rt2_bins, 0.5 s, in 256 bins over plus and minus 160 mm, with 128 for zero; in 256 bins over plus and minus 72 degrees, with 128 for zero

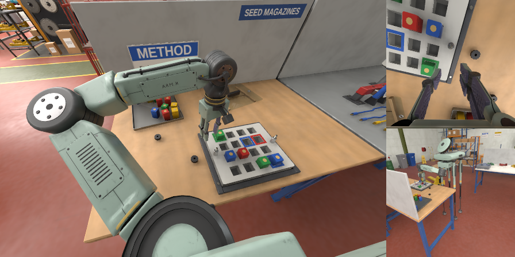R 544 -151 115, -1 0 -100, -28 96 0, 41. Base. Camera 234 -17 497, 66 -14 -74, -21 -98 0

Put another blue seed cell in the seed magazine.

0 198 187 122 128 128 156 167 128 128 128
